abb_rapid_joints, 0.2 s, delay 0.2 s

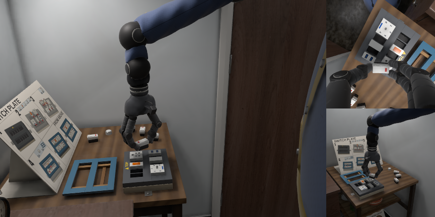R joints 84 55 -107 112 -70 -12 85, 648 -342 104, 1 0 -100, 49 87 0, 39, tips 0 -32 176, 15 30 178, -15 31 178. Torso joints 832. Base. Camera 194 372 567, 42 -82 -38, -89 -45 -3
MoveAbsJ [84.3,54.6,-107.5,111.6,-70.4,-12.0,85.2], vmax, fine, tool0;
g_MoveTo 39.5;
Set_thumb [0.0,-31.6,176.5];
Set_index [15.2,29.8,177.6];
Set_middle [-15.2,30.9,177.6];
Set_torso [832.5];
Set_base [0.0,0.0,0.0];

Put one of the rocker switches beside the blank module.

MoveAbsJ [81.1,55.6,-106.8,119.1,-70.6,-16.3,116.1], vmax, fine, tool0;
g_MoveTo 25.0;
Set_thumb [0.0,-25.7,175.2];
Set_index [15.2,25.4,176.2];
Set_middle [-15.2,27.3,176.7];
Set_base [-0.1,0.0,0.0];
